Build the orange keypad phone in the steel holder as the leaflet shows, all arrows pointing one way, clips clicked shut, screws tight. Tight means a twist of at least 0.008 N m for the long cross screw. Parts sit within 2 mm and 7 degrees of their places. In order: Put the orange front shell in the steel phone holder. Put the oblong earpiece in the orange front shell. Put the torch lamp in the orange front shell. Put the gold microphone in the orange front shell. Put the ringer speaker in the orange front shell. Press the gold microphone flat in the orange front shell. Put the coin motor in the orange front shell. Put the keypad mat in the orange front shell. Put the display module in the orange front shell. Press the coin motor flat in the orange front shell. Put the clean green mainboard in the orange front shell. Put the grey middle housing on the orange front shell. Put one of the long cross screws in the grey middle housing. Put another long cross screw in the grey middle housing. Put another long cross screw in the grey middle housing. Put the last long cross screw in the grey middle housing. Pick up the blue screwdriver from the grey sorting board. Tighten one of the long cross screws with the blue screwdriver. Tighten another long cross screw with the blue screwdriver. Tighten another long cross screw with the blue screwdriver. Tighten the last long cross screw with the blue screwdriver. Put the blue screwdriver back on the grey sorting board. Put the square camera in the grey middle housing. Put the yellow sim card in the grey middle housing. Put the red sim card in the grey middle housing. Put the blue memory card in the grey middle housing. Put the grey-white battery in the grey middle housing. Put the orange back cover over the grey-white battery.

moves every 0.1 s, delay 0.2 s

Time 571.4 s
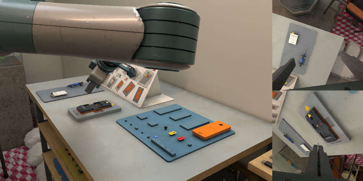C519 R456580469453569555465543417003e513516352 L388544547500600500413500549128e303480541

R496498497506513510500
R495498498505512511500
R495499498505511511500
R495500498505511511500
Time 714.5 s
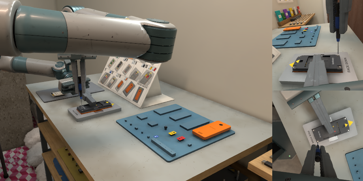C519 R450580463500600500598500519012e512524407 L460596475565533432428500431000e332563529

R498504499500522500500
R498502499501551500500
R498501499501560500500
R498501500500563500500e500502501
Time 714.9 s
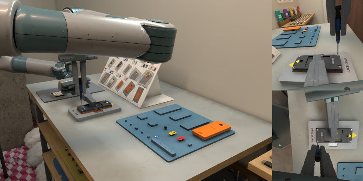C519 R450581463500600500596500526012e512525407 L460596475565533432428500431000e332563529

R498501500500564501500
R498501500500564501500
R498501500500564500500
R498501500500564500500
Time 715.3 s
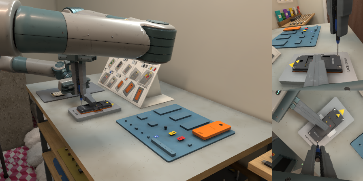C519 R450581463500600500592500461012e512525407 L460596475565533432428500431000e332563529

R498501500500559500500
R498501500500540500500
R498501500500520500500
hold
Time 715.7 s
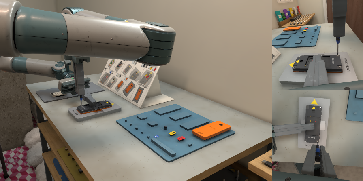C519 R450581463501600500538500408012e512526407 L460596475565533432428500431000e332563529

hold
hold
R498501500501522500500e500499500
R498501500501540500500
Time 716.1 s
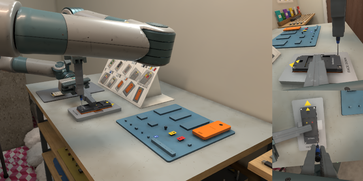C519 R450581463501600500534500406012e512526408 L460596475565533432428500431000e332563529

R499501500501538500500
hold
hold
hold
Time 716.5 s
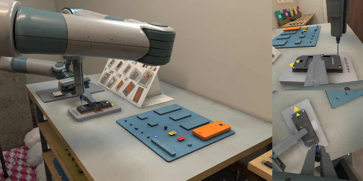C519 R450581463501600500498500400012e512526408 L460596475565533432428500431000e332563529

R498501500500501500500
hold
hold
R498501500500511500500
R498501500500523501500
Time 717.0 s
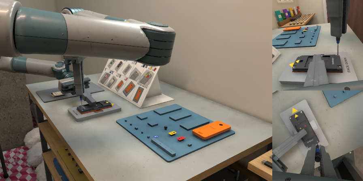C519 R450581463501600500495500400012e512526408 L460596475565533432428500431000e332563529

R498501500500531501500
R498501500500534501500
R498501500500534500500
R498501500500534500500
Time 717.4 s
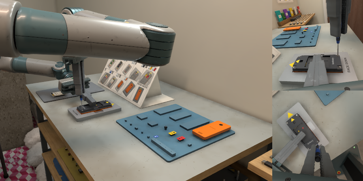C519 R450581463500600500470500405012e512527408 L460596475565533432428500431000e332563529

R499501500500534500500e500500500
R499501500501534500500
R499501500501534500500
R499501501501534500500
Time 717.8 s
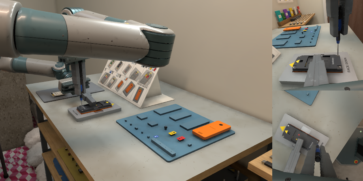C519 R450581463501600500438500421012e512527408 L460596475565533432428500431000e332563529

R499501501500534500500
R498501501500535500500
R498501500501535500500
R498501499501534500500
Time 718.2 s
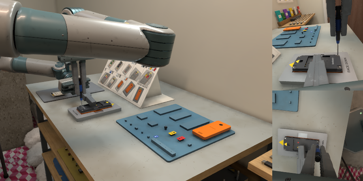C519 R450581463501600500410500457012e512527408 L460596475565534432428500431000e332563529

R499501499501534501500
R500501499500534501500e501500497
R500501500500534501500
R500501500500534500500
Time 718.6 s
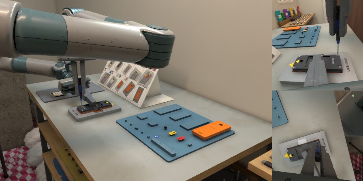C519 R450581463501600500400501497012e512528407 L460596475565533432428500431000e332563529

R499501500500534500500
R498501501500535499500
R498501500500535499500
R498501499501534500500
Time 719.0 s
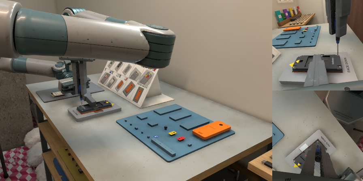C519 R450581463500600500407500537012e512528407 L460596475565533432428500431000e332563529

R498501498501534500500
R499501498501534500500
R500501499500534500500
R500501499500534501500e499500499
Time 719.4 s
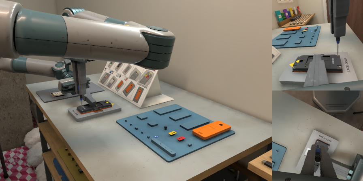C519 R450581463501600500429500571012e512529407 L460596475565533432428500431000e332563529

R500500500500534500500
R499500500500535500500
R499499500500495500500
hold
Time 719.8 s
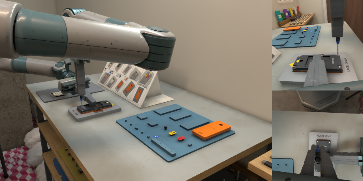C519 R451581463500600500463500593013e512529407 L460596475565534432428500431000e332563529

hold
hold
R498499499
hold
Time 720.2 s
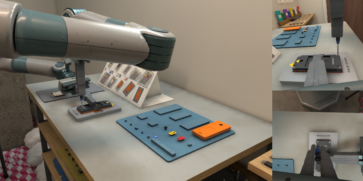C519 R451581463500600500454500589012e512529407 L460596475565533432428500431000e332563529

R498496499
R498494500500495500500
R498490501500476500500
R497489502500455500500
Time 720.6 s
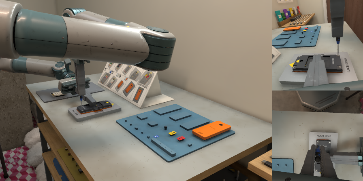C519 R451581463500600500454500589012e512529407 L460596475565533432428500431000e332563529

R496490503500440500500
R495493504500434499500
R495495505500432499500e497496511
R494496505500432499500e500486508
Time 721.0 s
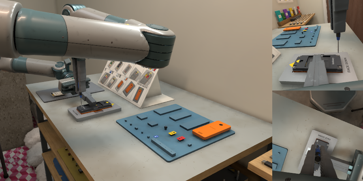C519 R450578464500600500415499553012e511527409 L460596475565533432428500431000e332563529

R494496505500432500500e499482508
R494497505499432500500e500488507
R494498505499431500500e498495509
R494499506500431500500e496500510
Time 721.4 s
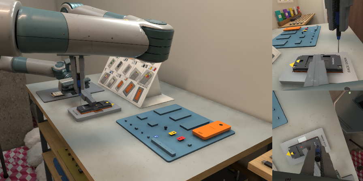C519 R448577466500600500404500473012e511523412 L460596475565533432428500431000e332563529

R494499506500431500500e496501510
R494499506500432500500e498501507
R494499505500432500500
R494500505500432500500
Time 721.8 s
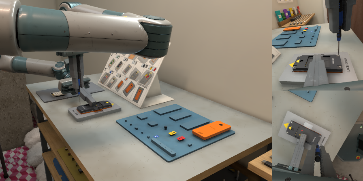C519 R447576468500600500455500411012e510522415 L460596475565533432428500431000e332563529

R493501505500431500500
R494501506500433500500
R494503506500439500500
R494505506500450499500
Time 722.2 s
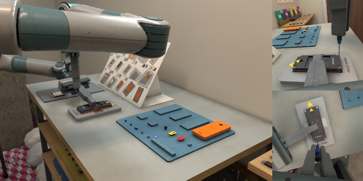C519 R445577470500600500536500407012e509523417 L460596475565533432428500431000e332563529

R495504504500468499500
hold
hold
R499499499
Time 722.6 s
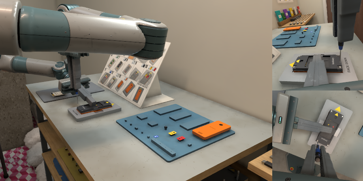C519 R443578472500600500580500439012e508525420 L460596475565533432428500431000e332563529

hold
R499499499500496500500e501497499
R500500499500479500500
R501501499500461500500
R500501499500449500500
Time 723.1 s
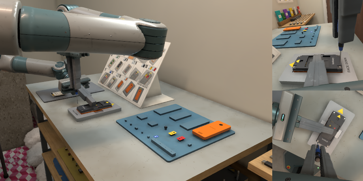C519 R443579472501600500581500441012e508524420 L460596475565533432428500431000e332563529

R500500499499445500500
R500499500500444500500
R500500500500444500500
R499501500500444500500e500500500
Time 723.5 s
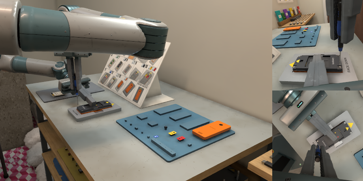C519 R444579472500600500600500491012e508524419 L460596475565533432428500431000e332563529

R499503500500453499500
R499504500500490499500
R498504499500530500500
R498503499500558500500e500503500
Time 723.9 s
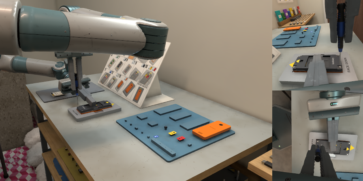C519 R444580472500600500584500554012e509524419 L460596475565533432428500431000e332563529

R498501499500568500500
R498501499500570500500
R498501500500570500500
R498501500500570500500
